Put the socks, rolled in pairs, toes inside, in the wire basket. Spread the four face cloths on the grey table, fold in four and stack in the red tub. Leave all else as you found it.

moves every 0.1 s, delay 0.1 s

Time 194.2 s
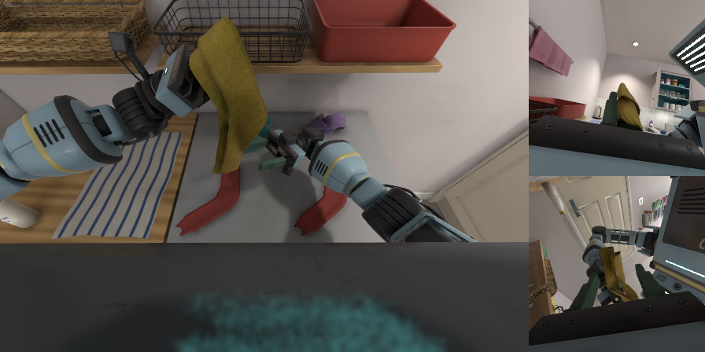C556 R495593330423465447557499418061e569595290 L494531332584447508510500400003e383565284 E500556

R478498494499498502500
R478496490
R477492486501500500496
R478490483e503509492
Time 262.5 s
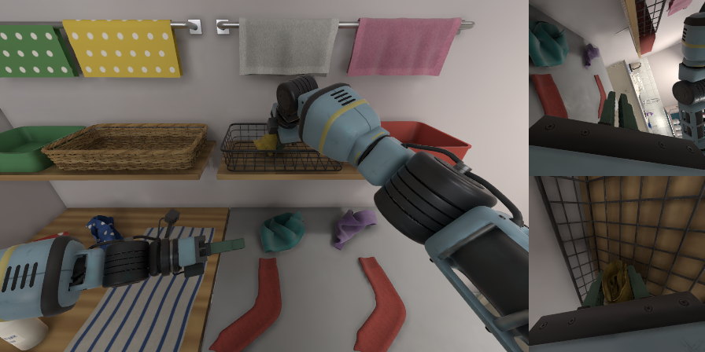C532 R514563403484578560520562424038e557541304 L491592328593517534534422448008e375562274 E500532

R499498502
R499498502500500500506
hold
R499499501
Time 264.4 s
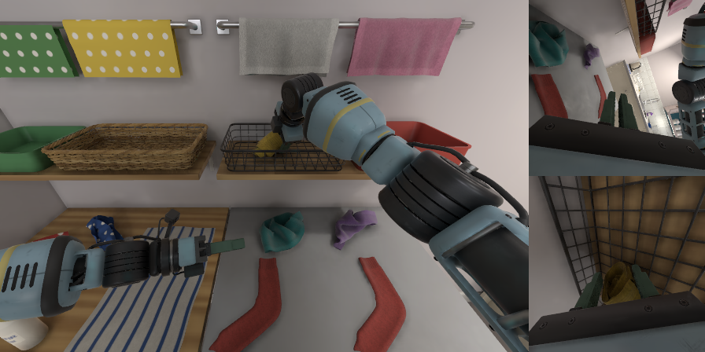C532 R517562403485579560520562424053e559541304 L491592328593517534534422448008e375562274 E500532

R505500500
R506500500
R506500500
R505499500
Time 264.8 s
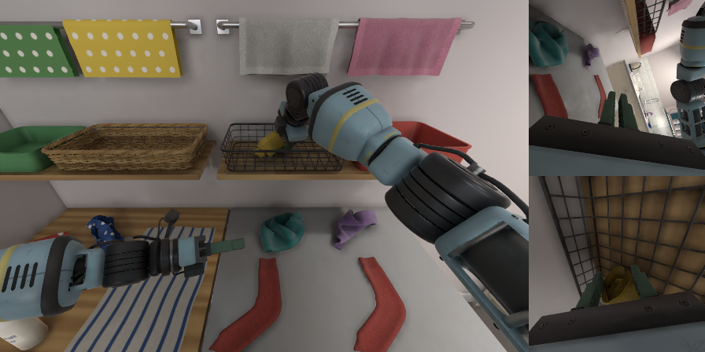C532 R520562403485578560520562424050e562541304 L491592328593517534534422448008e375562274 E500532

R505500500
R506500500
R506500500500500500503
R505499499
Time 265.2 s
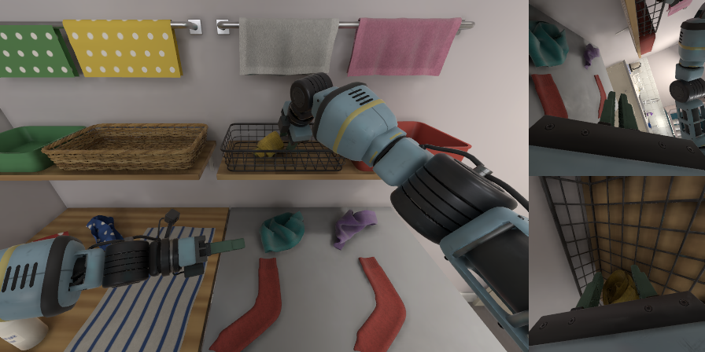C532 R522562403484578560520562424050e564542304 L491592328593517534534422448008e375562274 E500532

R504499499
R503500500
hold
R501500500
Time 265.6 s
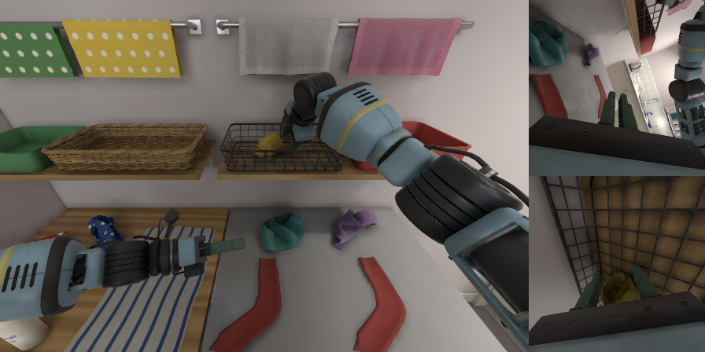C532 R524561402484578560520562424053e566542304 L491592328593517534534422448008e375562274 E500532

hold
hold
hold
R500493499
R501486498
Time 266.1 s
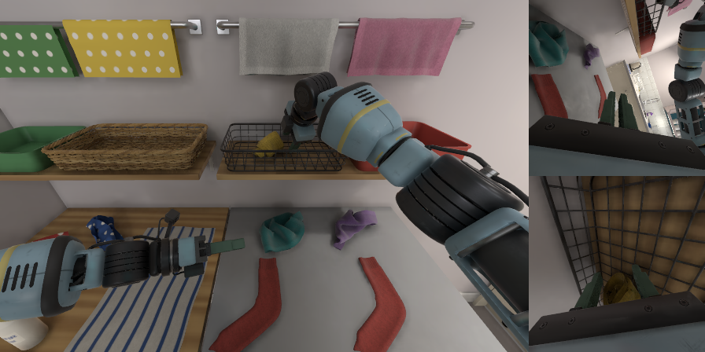C532 R524561402484578560520562424053e566542304 L491592328593517534534422448008e375562274 E500532

R501478496
R502474494
R503474491
R503477489
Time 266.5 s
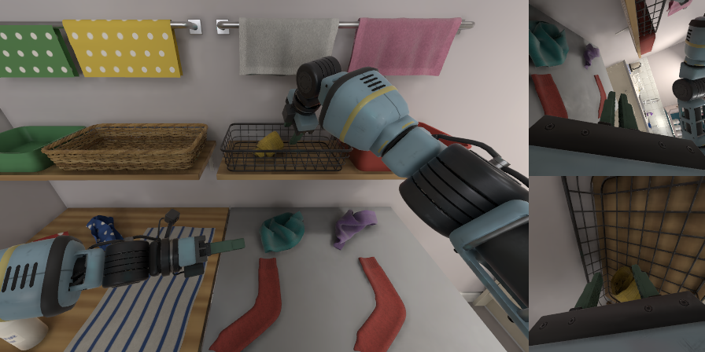C532 R525552401484578560520562424053e566538304 L491592328593517534534422448008e375562274 E500532

R503477484e515489498
R503477478
R504479475
R503482476
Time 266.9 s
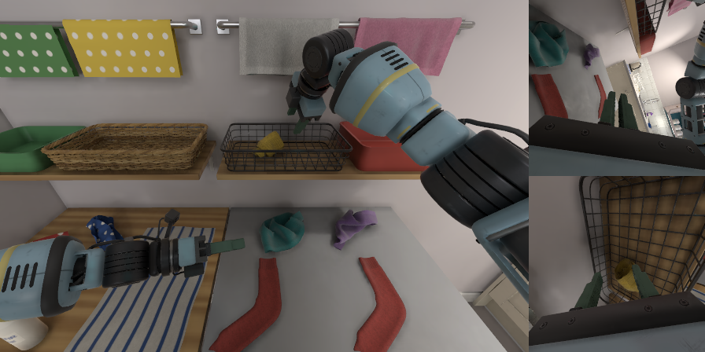C532 R526542393484578560520562424053e572533303 L491592328593517534533422448008e375562274 E500532

R503486481
R502491486
R500496493
hold
